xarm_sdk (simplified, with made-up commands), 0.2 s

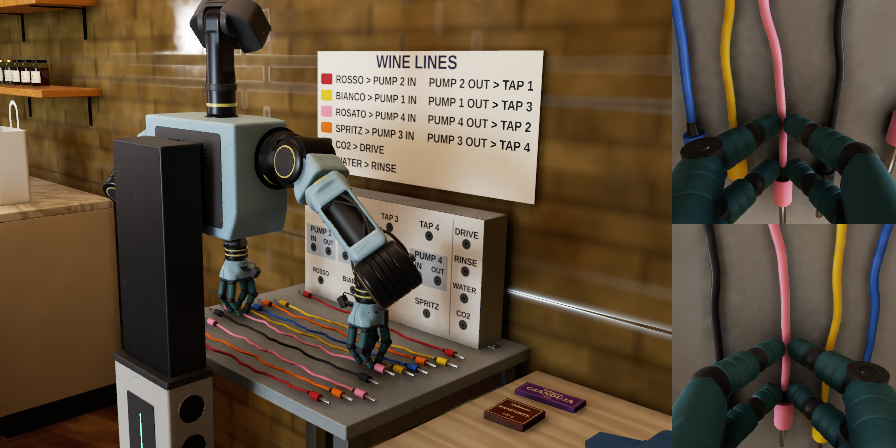R 266 -218 23, 0 0 -100, 100 0 0, 1, tips 19 -7 132, 19 10 132, -19 10 131, -19 -9 131. L 265 256 23, 0 0 -100, -100 0 0, 0, tips 19 7 133, 19 -9 132, -19 -10 131, -19 8 131. Base. Camera -872 -1325 663, 67 71 -21, 73 -68 1
right.set_servo_cartesian([265.7, -218.0, 23.4, 179.7, 0.1, 90.3])
right.set_gripper_position(5)
right.move_thumb(18.5, -6.6, 132.4)
right.move_index(18.6, 10.3, 132.0)
right.move_middle(-18.6, 9.8, 131.3)
right.move_ring(-18.6, -9.1, 130.9)
left.set_servo_cartesian([264.9, 255.7, 23.3, -179.7, -0.2, -90.3])
left.set_gripper_position(1)
left.move_thumb(18.6, 6.9, 132.6)
left.move_index(18.6, -9.5, 132.3)
left.move_middle(-18.6, -10.1, 131.1)
left.move_ring(-18.6, 8.5, 131.2)
base.move(0.0, 0.0, 0.0)

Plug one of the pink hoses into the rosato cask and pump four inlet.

right.set_servo_cartesian([269.4, -213.5, 57.1, 179.8, 0.1, 93.3])
right.set_gripper_position(0)
right.move_thumb(18.5, 2.0, 128.4)
right.move_index(18.6, 0.1, 127.9)
right.move_middle(-18.6, 1.2, 127.9)
right.move_ring(-18.6, -1.1, 127.5)
left.set_servo_cartesian([268.4, 245.4, 56.9, -179.8, -0.2, -93.8])
left.set_gripper_position(0)
left.move_thumb(18.6, -3.1, 127.6)
left.move_index(18.6, 3.5, 126.3)
left.move_middle(-18.6, -0.1, 127.1)
left.move_ring(-18.6, -1.5, 127.2)
base.move(-0.1, 0.0, 0.0)
